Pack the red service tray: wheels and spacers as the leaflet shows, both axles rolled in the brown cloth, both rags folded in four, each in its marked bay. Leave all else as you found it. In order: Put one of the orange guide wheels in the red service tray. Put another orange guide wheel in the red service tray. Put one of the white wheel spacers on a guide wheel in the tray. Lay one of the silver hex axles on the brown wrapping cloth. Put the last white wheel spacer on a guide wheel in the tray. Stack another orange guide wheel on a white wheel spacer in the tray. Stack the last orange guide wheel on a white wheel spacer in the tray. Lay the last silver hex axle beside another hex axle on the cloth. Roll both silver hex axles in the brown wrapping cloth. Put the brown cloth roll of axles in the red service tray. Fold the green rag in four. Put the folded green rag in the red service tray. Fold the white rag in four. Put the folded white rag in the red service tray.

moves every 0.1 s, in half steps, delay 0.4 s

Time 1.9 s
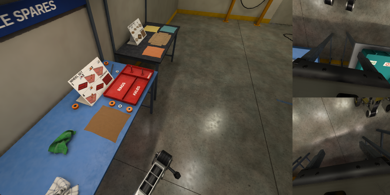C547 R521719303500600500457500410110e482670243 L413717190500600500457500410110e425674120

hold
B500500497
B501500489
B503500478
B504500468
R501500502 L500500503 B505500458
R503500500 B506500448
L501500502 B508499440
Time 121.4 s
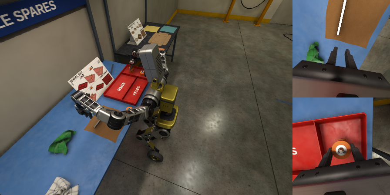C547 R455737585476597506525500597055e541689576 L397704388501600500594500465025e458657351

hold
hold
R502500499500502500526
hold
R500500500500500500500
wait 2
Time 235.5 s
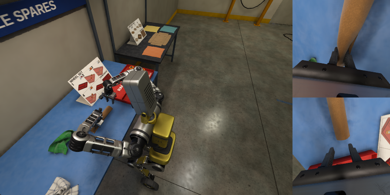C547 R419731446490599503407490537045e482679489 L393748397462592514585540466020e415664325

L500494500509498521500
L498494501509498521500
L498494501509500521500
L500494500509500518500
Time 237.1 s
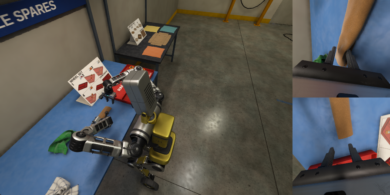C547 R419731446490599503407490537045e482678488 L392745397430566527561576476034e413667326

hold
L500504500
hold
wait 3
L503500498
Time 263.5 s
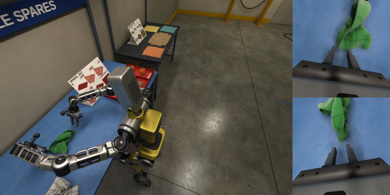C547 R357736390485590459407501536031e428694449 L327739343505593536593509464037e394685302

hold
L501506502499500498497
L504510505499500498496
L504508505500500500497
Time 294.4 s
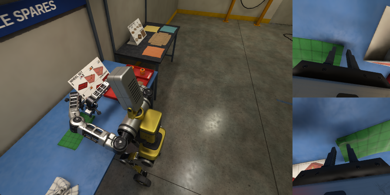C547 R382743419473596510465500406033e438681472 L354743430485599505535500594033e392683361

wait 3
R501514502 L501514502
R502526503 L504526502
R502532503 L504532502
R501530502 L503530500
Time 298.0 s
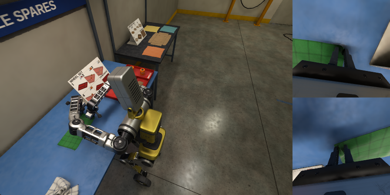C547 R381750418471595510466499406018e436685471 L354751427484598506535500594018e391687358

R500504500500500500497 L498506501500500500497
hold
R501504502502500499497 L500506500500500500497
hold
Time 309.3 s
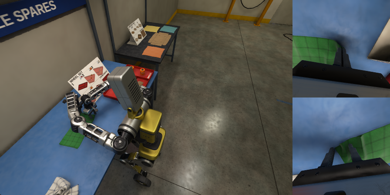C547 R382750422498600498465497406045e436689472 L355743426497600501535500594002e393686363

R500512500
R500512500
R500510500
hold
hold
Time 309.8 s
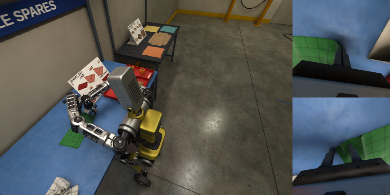C547 R382750422498600498465497406045e436690472 L355743425497600501535500594002e393686363

R501508502
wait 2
R500508500502500499497
R500508497500500500500
R500508497500500500497
R499508496499500498500
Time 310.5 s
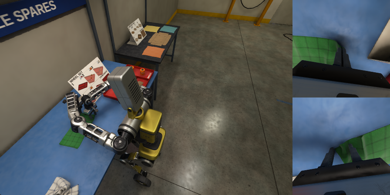C547 R382751422498600497465497406045e436690472 L355743425497600501535500594002e393686362

R499508496499500498497
R498506494498500501500
R500508493498500501497
R498508491
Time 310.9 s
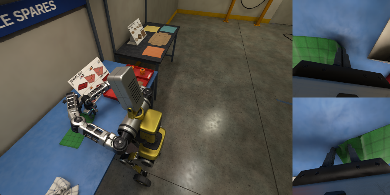C547 R382751421497600496465496406039e436690472 L355743425497600501535500594002e393686362

R498506491497500500497
R498506491
R499508496498500501497
hold
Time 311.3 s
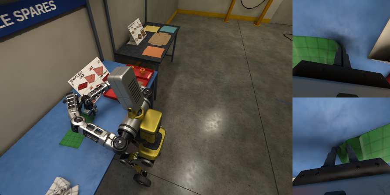C547 R382751420497600495465495406034e436691472 L355743426497600501535500594002e393686363

R500506497499500498497
hold
R500508497500500500497
hold
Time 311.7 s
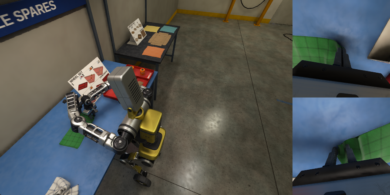C547 R382751419496600495465494406028e436691472 L355743425496600501535500594002e393686363

R501508502500500500497
hold
R501508502500500500497
hold
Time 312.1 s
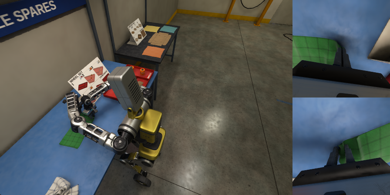C547 R381751419497600494465493407022e436691472 L355743425497600501535500594002e393686362

R501508502502500499497
hold
R501508502502500499497
R500500500500500500493
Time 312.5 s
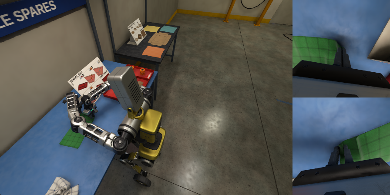C547 R381751419496600493465492407017e436691472 L355743425497600501535500594002e393686362

R501502502500500500494
R501506502502500499500
hold
hold
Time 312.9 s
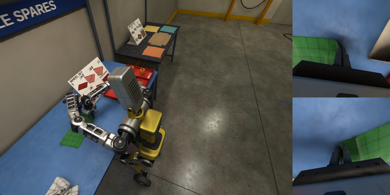C547 R381751419496600494465493407006e436691472 L355743425497600501535500594002e393686362

hold
R502490499504500502500 L499490498502500503500
R502474496509500508500 L500478497505500506500
R500454490514500515500 L501464492505500509500
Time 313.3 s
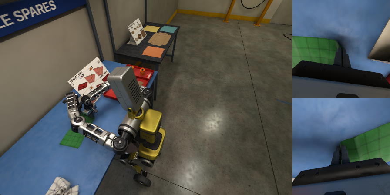C547 R381751419496600494465493406005e436691472 L355743425497600501535500594002e393686362

R500442487517500515500 L504458489505500509500
R502438486513500513500 L503456488503500508500
R503438485508500514500 L503458488502500506500
R505438484505500514500 L503458488502500506500
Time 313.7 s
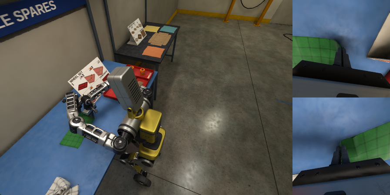C547 R382747418492600498465496406005e436689471 L355740425493600503535499594002e392684360

R505442484504500512500 L503458488502500506500
R505454486503500508500 L503466490
R504468492502500506500 L502478493500500503500
R502484496 L500490497
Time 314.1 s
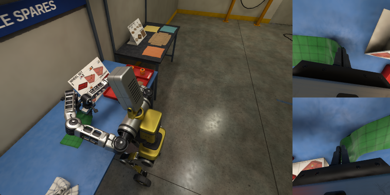C547 R382734415481598507466500406005e436680469 L355731422487599505535499594002e391678354

hold
hold
hold
R502486496504492499500 L504488495503490500500
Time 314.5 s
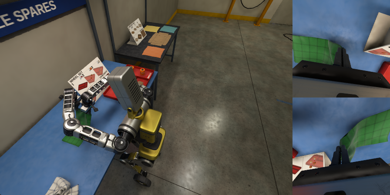C547 R383725412475596509466500406005e437674467 L356724420484599506535500594002e392673350

R507470492507482500500 L507474487506480498500
R513458487509482498500 L510460480508482497500
R517452487509484498500 L511452479510486497500
R519448488512486499500 L513448477510486497500
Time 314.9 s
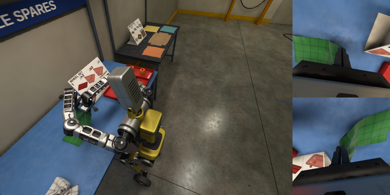C547 R383724413475596509466500406005e438673467 L356724420484599506534500594002e392673350

R517448489513488500500 L514446476510486497500
R517448487510488500500 L513448475510486497500
R519448488510486500500 L513448475510486497500
R518448491512486499500 L514450476510486497500
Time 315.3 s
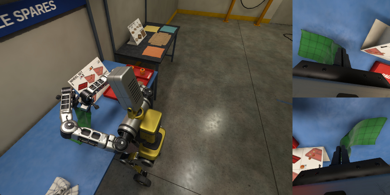C547 R386715410475596512479507402005e438669465 L358715416485598511521493597002e392669344

R520450490512486499500 L516450478510486500500
R524452492510486500500e519466488 L521452479510486500500
R530452497508484501500e528458496 L527454479509484498500
R534454502508482501500e532458503 L531456481506482498500
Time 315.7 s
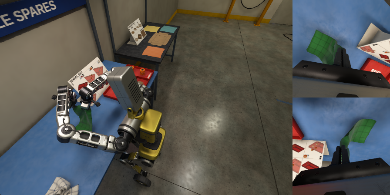C547 R389704408473595517488514402005e440662460 L361704411485598516512486598002e393665336

R534456502506482501500e532466506 L533456484506482498500
R535458503506482501500e533466507 L535458483506482498500
R537458502507482500500e536464505 L535458483506482501500
R537458502507482500500e534468504 L538456484506482501500
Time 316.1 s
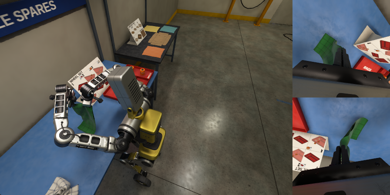C547 R396692406470593521501522403005e444654458 L366692406483596522499478597002e396660328

R534458502506482501500e535472506 L535460483506482498500
R527466502504486499500e532474503 L527468486504486499500
R518478501503490500500e526480500 L518478491503490500500
R508490501 L509490495
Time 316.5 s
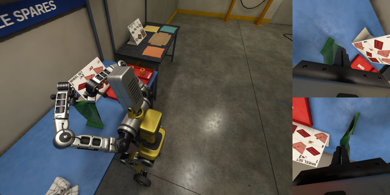C547 R402684407467592521512526404004e452646459 L373684403481595524488474596002e399656323

L502498499500498500500
hold
hold
hold
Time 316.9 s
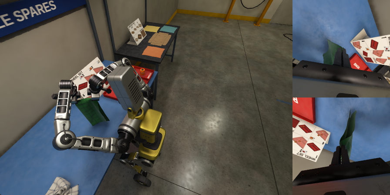C547 R409677407464591520523530407004e458641460 L380677400478594525477470593002e403652320

hold
hold
hold
hold
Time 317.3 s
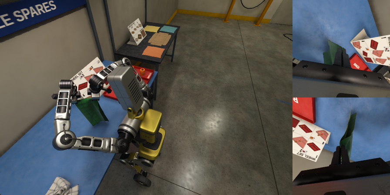C547 R409677407464591520523530407004e459641460 L380676400478594525477470593002e403652320

hold
hold
R500506507500500497500 L496508508
R499512516 L495516516500500497500
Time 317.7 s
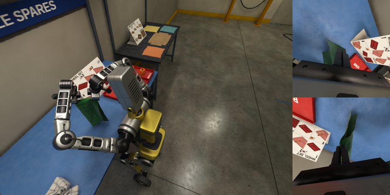C547 R409677407464591520523530407004e459641460 L380677400478594525477470593002e403652320

R497522525500500497500 L492524526
R495528529 L492528529500500497500
R493530530502500499500 L490530530502500499500
R493530530 L489528531503500498500e495504519
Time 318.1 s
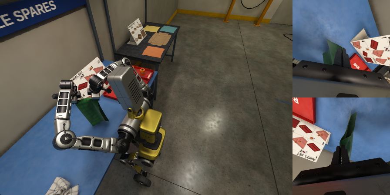C547 R409678408465592521523530407004e458641460 L380678401479594525477470593002e403652320

R493528533503502498500 L490528533
R494526535 L491528535503500500500
R493526533503500498500 L490528533503500500500
R491526535 L490526533504500499500
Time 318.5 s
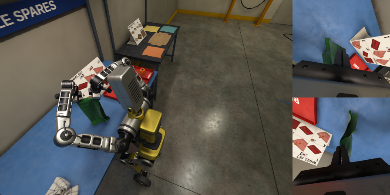C547 R407684414467592521523530407004e458644466 L378684407481595526477470593002e400654325

R493528533503500500500 L490528533
R493528533503500500500 L491528535503500500500
R493528533504500499500 L490528533503500500500
R493528533e506510518 L492528532503500500500
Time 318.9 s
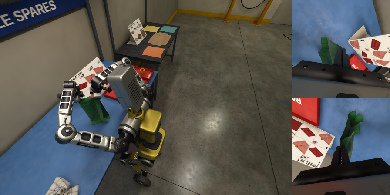C547 R405690422468592523523531408004e458647471 L376690415482595527477469592002e399655330

R492530532504502499500 L492530532504500499500
R493528533 L492530532
R493530533502500499500 L490530530503500500500
R493530533502500499500 L492528532503500500500
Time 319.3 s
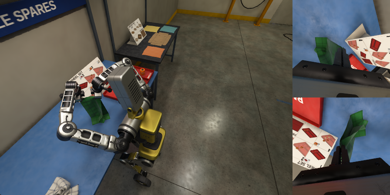C547 R404696429468591525523533409004e458651476 L374696422483594530477467592002e397658335

R493528530504500499500 L492528532503500500500
R493528530 L490530533504500502500
R493530533504500499500 L492530532504500499500
R493530533 L492530532
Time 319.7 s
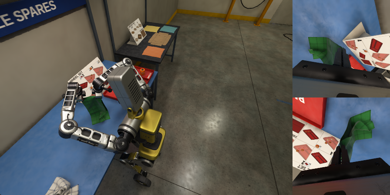C547 R402702436469591527523535409004e459654480 L372703429484593532477465591002e396661340

R492528532503502500500 L492530532503500500500
R493528530503502500500 L492528532504500502500
R496522524502500499500 L493522523
R498516517502500499500 L495514516
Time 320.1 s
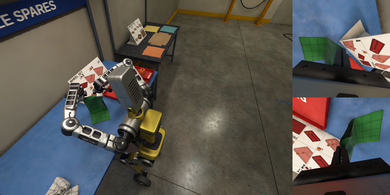C547 R400709443469590530523537410004e460658484 L371709436484593534477463590002e394665346

R499506508 L496508508
hold
hold
hold
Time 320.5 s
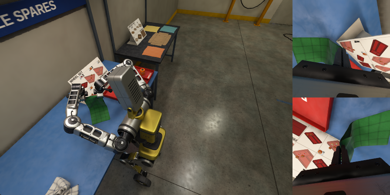C547 R399714449470590531523538411004e460661488 L369715442484592536478462590002e394669352

hold
R505504494503498500500 L505502491503498500500
R512510486 L512506483504496499500
R517512479504498502500 L519510475506496498500
R520514474506496501500e495488486 L522514470506498498500
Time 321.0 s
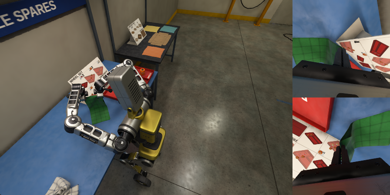C547 R398715450470590532522539411004e461662488 L369715443484592536478461590002e394669353

R522514473506496501500 L524516469506498498500
R524514472504498499500 L524516469504496499500
R522516473504498499500 L524518469504496499500
R521518471506496501500 L521518469507498500500
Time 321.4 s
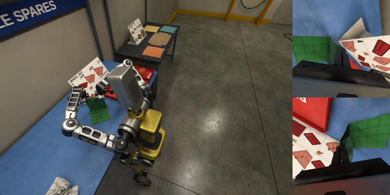C547 R401717447469589533523541412004e460662487 L372717439484591539476458588002e393669347

R518520471506496501500 L518518468507498500500
R516520472504496499500 L518520468504498499500
R514522472504498499500 L517522469504498499500
R512522470506498501500 L514522469507498500500
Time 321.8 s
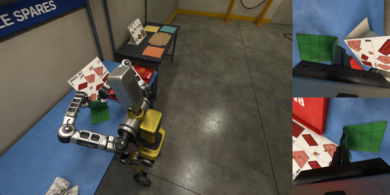C547 R406721440468587536525545414004e458660484 L377721432483589542473455585002e392669338

R512524470506498501500 L511524469e501504462
R511524471506498501500 L511526469504498499500e502504463
R511526471506498501500 L511526469506498501500
R511526471507498500500 L510528470507498500500
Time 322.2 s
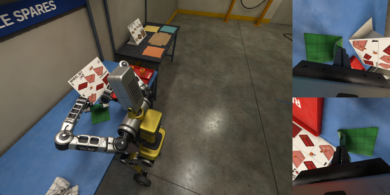C547 R410725434467586539527548417004e453659479 L381725425482587546472451583002e391670329

R510528474507498500500 L509528473507498500500
R509530478506498501500 L509530475506500501500
R509532478506500501500 L509532478505500504500
R509534478506500501500 L509534478507498502500
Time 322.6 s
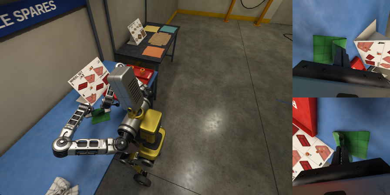C547 R412731428466584542528552420004e447659471 L383731418482585549471447580002e392672320

R507536480507500502500 L507536477507498502500
R508534481507500502500 L507534480507500502500
R506526485506500501500 L506526485
R504518489 L504518489504500502500
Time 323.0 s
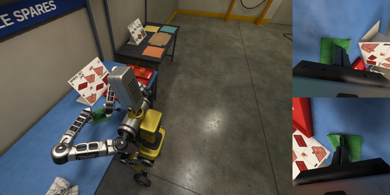C547 R414737423465581546528556422004e441662463 L385737412480582553471443577002e392676313

L501510494e502502493
hold
R500500500
hold
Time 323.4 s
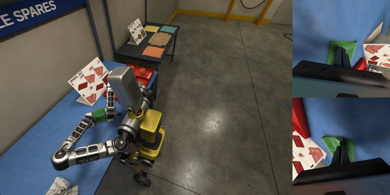C547 R415744419464579550528560425004e437665455 L387744408479580557472440575002e392681308

hold
hold
R502504499504502499500 L499502498
R502508499507502500500 L499506496501500502500
R502508496507502500500 L500510493504500502500
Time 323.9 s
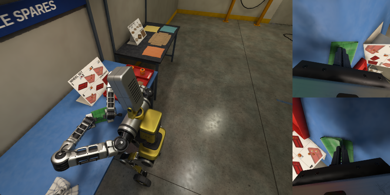C547 R416745419464579550528560425004e436666454 L387745408479579557472439574002e392681307

R502508496 L499508496
L500504497
R503502500
L499500498501498502500
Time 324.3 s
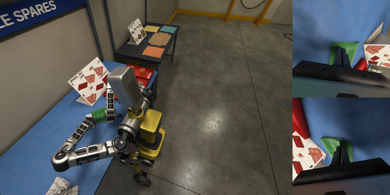C547 R416746418465577553527563427004e435666452 L387746407478579558473438574002e392682307

L497500500
hold
R502500499502500499511 L500500500500500500512
R502500493 L501500494
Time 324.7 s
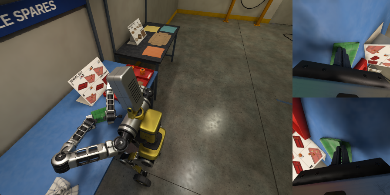C547 R416747418465577554527563427004e434667450 L387746407478578559473437573002e393683306

R503500488500500500500 L501500489500502500500
R505498481 L505500484
R509498478 L508500481
R509498478 L509498478499500498500
